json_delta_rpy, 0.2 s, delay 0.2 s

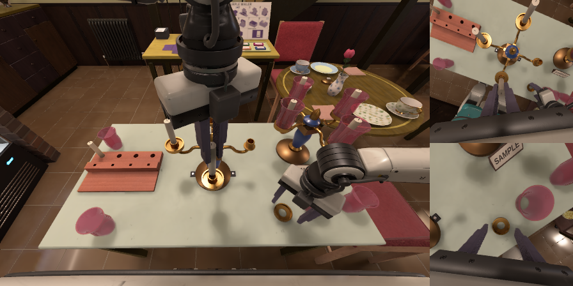R 302 -228 50, 0 0 -100, -70 -71 0, 76. L 333 6 298, 0 1 -100, 50 -87 0, 16. Base. Head 0 50. Camera 147 0 553, 64 0 -77, 0 -100 0

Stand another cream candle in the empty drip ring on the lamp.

{"left": {"position": {"x": -0.3, "y": -0.1, "z": -0.8}, "grip": 0.00}}
